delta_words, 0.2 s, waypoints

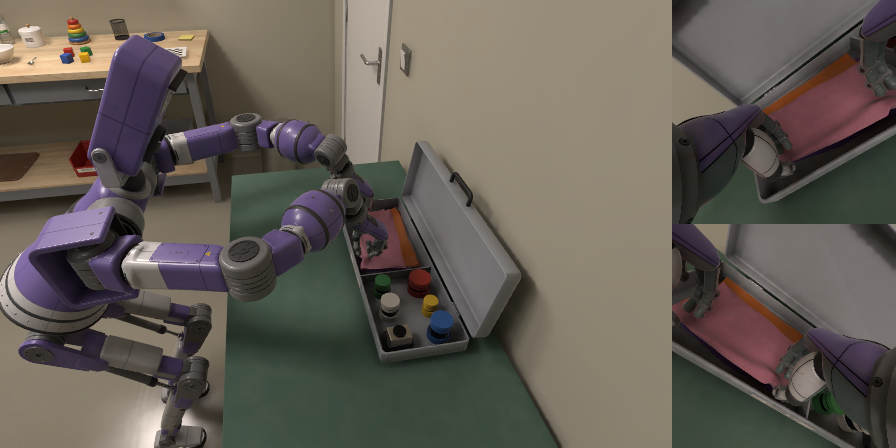R 78 760 799, -16 99 -2, 97 16 17, 17, tips 15 31 124, 24 63 125, 7 62 125, -10 40 66. L 57 765 969, -17 99 -3, -97 -17 -17, 17, tips 15 -31 124, 24 -63 125, 6 -63 125, -10 -40 66. Base. Camera 1613, 0 64 77, 100 0 0

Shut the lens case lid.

R left 6 up 8 near 1 tipaway 0 close 1t500501501i500500500m500500500r500500500 L left 6 up 9 near 2 tipright 1 open 1t500500499i500500500m500500500r500499500 B500500500
